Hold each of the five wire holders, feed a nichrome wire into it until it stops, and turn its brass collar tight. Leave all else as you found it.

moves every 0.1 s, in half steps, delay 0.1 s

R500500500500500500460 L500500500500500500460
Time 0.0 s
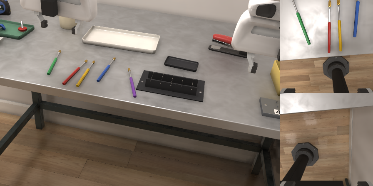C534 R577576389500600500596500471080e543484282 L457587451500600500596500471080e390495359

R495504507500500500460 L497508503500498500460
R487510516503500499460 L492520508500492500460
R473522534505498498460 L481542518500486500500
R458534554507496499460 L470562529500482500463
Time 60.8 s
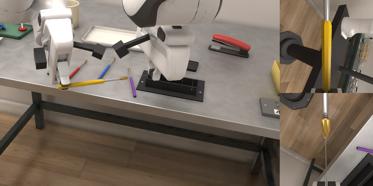C534 R519597417494600498463500593003e559499315 L471595397531557424522418447008e349526392

hold
R496500498
hold
hold
hold
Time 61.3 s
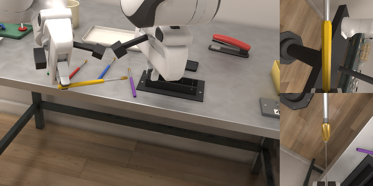C534 R518597416494600498463500593003e558498315 L471595397531557424522418447008e349526392

R500500500500500500513
hold
hold
hold
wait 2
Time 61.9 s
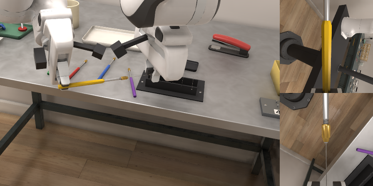C534 R518597416494600498463500593016e558498315 L471595397531557424522418447008e349526392

R498500499503500503500
R494500498506498507500
R487500495512496514500
R478502495517496520500e521494481
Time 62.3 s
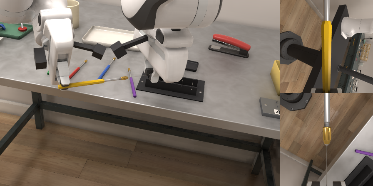C534 R517597416490600501462496592016e559498314 L471595397531557424522418447008e349526392

R474502494522496525500
R473502493521494526500
R470500489521494526500
R472500490521494526500
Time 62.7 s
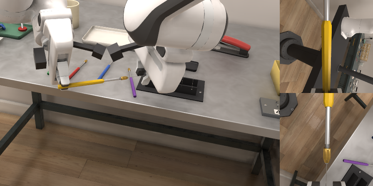C534 R510597414472595516461474588016e563497310 L471595397531557424522418447008e349526392

R472500490521494526500
R471502492521494526500
R471502492522494529500
R471500492522494529500
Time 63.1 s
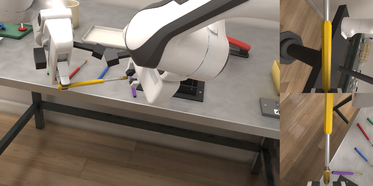C534 R504597412453583530464451580016e573501309 L471595397531557424522418447008e349526392

R477500493519496523500
R483500495513496516500
R492500499508498512500
hold
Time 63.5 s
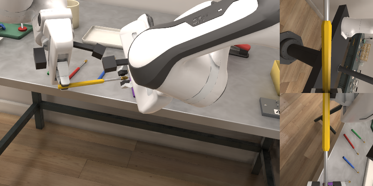C534 R500597411440571538471437572016e584510311 L471595397531557424522418447008e349526392

hold
R498500499
R500502500500500500484
hold
R500500500
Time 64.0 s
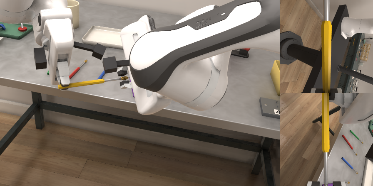C534 R499597411439569539472436571016e586511312 L471595397531557424522418447008e349526392

hold
hold
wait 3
R501500498487500495500 L500502500515500506500
R501502498472500488500 L500502500531500513500
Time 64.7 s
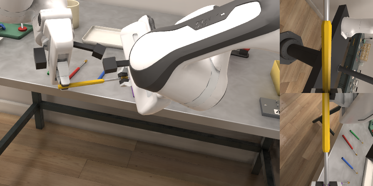C534 R499597411439569539472436571007e586511312 L471595397531557424522418447008e349526392

R502500496469500487500 L500498500537500516500
R501500498469500487500 L499500502535502515500
R501500498471500488500 L499500502535502515500
R501500498471500488500 L499500502535500515500
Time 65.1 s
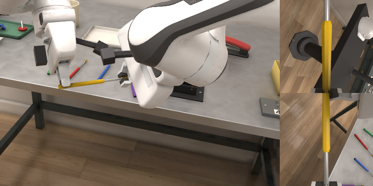C534 R500598410446582521466456584007e580506311 L471596397524577442529437428008e354514385

R502500496469500487500 L502502501535500515500
R502500496471500486500 L499502502535502515500
R499500497471500488500 L497500501535502515500e531458452
R501500498471500488500 L500500500535500515500
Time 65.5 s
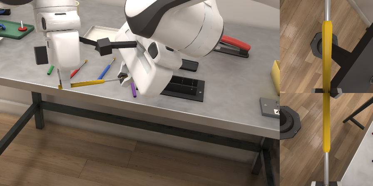C534 R500598410454589500463481591007e573504314 L470596397515593466535462414008e360502374

R501500498471500486500 L501500503533500514500
R502498494471502486500 L500500500533502514500
R502500496469500487500 L499500502535500515500
R500500496469500487500 L499500502535500515500
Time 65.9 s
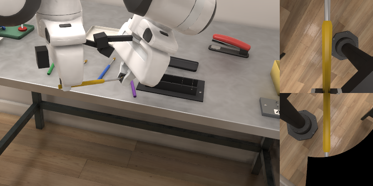C534 R500598409463591479463507593007e568506320 L470596397504600492537491408008e369493362

R501500498471500488500 L499500502535500515500
R499500497471500488500 L497500501533500514500
R500500496469500487500 L500500500533500514500
R501500498469500487500 L499500502536500513500
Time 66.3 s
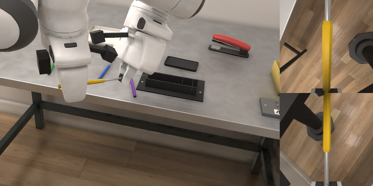C534 R501597408472586457465532588007e564512328 L470596397493598519537520409008e379487348

R501500498471500488500 L499498502536500513500
R501502498471500488500 L499498502534502512500
R501502498468500489500 L501500503533502514500
R501502498468500489500 L502500501535500515500
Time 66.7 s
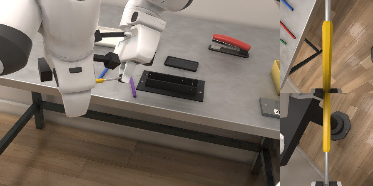C534 R501597408480576438470555577007e558521337 L470596398482588545533548419008e384487343

R501500498468500489500 L500500500536500513500
R499500497471500488510 L500498500532502511500
R499502497482498492509 L502500501519502506500
hold
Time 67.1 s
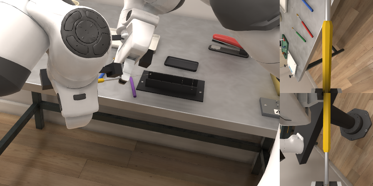C534 R501596407486561422476575562007e550534345 L470596398473570566527571435008e388489348

L501498498
R499502502504500502500 L498500499498500499500
R501502503515500506500 L501502498484500496500
R501500503528500512500 L502500496472500490500
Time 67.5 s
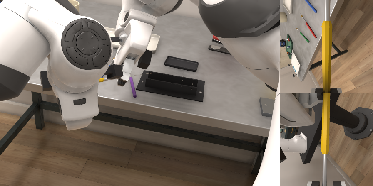C534 R501597407487559420476577560017e549535346 L470596398473568568526573437008e388489348

R501500503535502515500 L500500500467500486500
R499502502535502515500 L500502500465500485500
R501502503535500515500 L500502500465498485500e482494492
R498500504537500516500 L498500499465498485500
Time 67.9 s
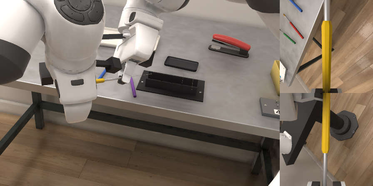C534 R501597408481574435469558576016e557523338 L470596398480585550531553421008e385487344

R500500504537502516500 L500502500465500485500
R499500502535502515500 L500500500465500485500
R498500504535502515500 L500500500465498485500e474504530
R498500504535502515500 L501500498467500486500
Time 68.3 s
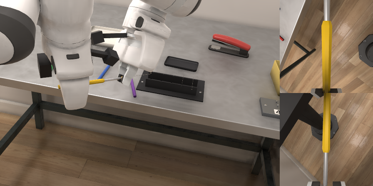C534 R500598408472586457464532588016e563512328 L470596398490596525536527411008e381487344

R500500504535502515500 L500502500466500488500
R501500503535500515500 L501500498464500487500
R498500504535500515500 L500500500467500486500
R498500504535502515500e527488468 L500500500467498486500
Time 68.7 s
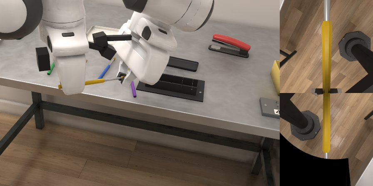C534 R500598409464590478462508592016e567505319 L471596397500600502537502407008e373490356

R501500503535502515500 L501500498466498488500
R500500504533500514500 L500502500464500487500
R498498504533500514500 L500500500465500485500
R498500504533502514500 L500500500467500486500
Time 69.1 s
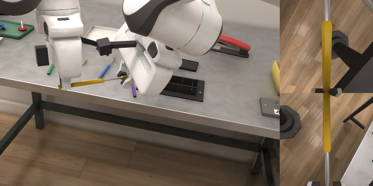C534 R500598410453588505463475590016e573503313 L471596397511596473536470411008e364498369

R499500502533502514500 L501500498466500488500
R499500502533500514500 L501500498464500487500
R499500502533500514500 L500500500465500485500
R497500501531500513500 L501500498469500487500
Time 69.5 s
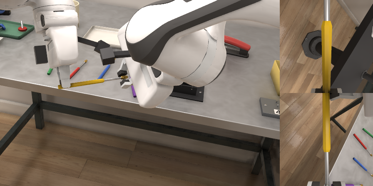C534 R500597410444578527468449580016e580506311 L471596397521583449531444423008e357508381

R497500501519500510500 L500500500481500494500
hold
hold
R499500502498500499484 L498500499
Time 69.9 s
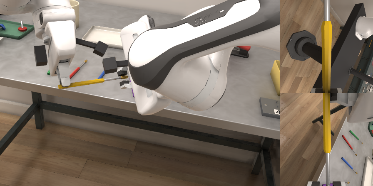C534 R500597410439569539472435571016e585511312 L471596397526573437528432432008e354515386

hold
L500500500
hold
hold
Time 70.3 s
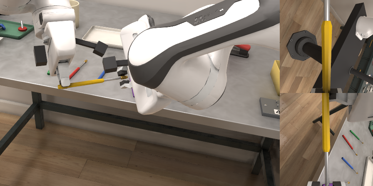C534 R499597411439570538472436571010e585511312 L471596397526573437528432432008e354514386

hold
R500502500498500499500 L500500500502500501500
R500502500487500495500 L500500500516500504500
R501502498476500490500 L500500500530500511500e516458468
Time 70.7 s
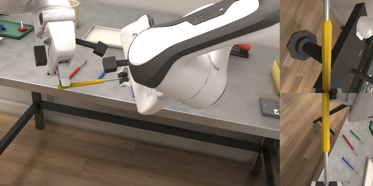C534 R499597411440571537471438573007e585511312 L470596397525575438528433431008e354514386

R502500496471500488500 L500498500535500515500
R501502498469500487500 L499500502535500515500
R501502498469500487500 L499500502535502515500
R502500496471500486500 L500500500535502515500
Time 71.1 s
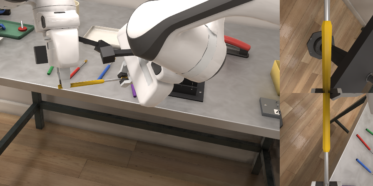C534 R500598410446583518466459585007e579506311 L470596397516591461535458416008e359504377

R502500496471500486500 L500500500535502515500
R499500497471500488500 L499500502535500515500
R501500498471502488500 L499500502535500515500
R501500498471502488500 L499500502535500515500
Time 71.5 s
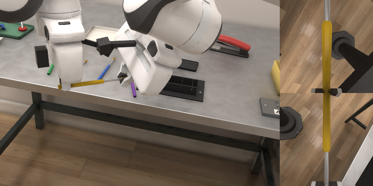C534 R500598410455589497463484591007e572504314 L470596397506599487538486408008e368494364

R502498496471500486500 L500500500535500515500
R502500496469500485500 L499500502533500514500
R500500496469500487500 L497500501533500514500
R501500498471500488500 L498500504535500515500
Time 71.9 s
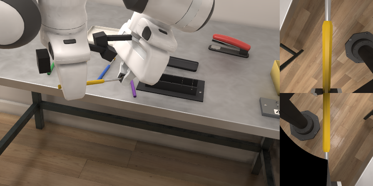C534 R500598409465590476463510592007e567506320 L470596397495599515537515409008e378488349

R501500498471500488500 L499498502535500515500
R501500498471500488500 L499498502533500514500
R502502496469500487500 L499500502534500512500
R502502496469500487500 L501500503536502513500
